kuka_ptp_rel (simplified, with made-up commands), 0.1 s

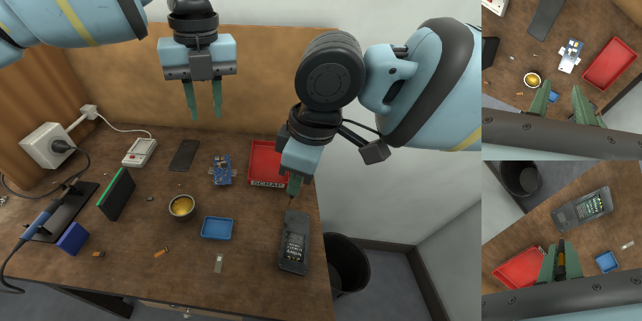R joints 134 22 -89 101 99 -93 8, 489 -55 103, 0 0 -100, -95 32 0, 12. L joints 143 25 -88 82 105 -101 79, 567 122 196, 0 0 -100, 35 -94 0, 32. Torso joints 266. Base. Head 8 45. Camera 236 11 409, 70 10 -71, 14 -99 0

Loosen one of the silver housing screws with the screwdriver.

R: PTP_REL {A1 0.14, A2 -0.03, A3 -0.21, A4 0.07, A5 -0.07, A6 0.22, A7 11.04}
R: GRIP(0.0)
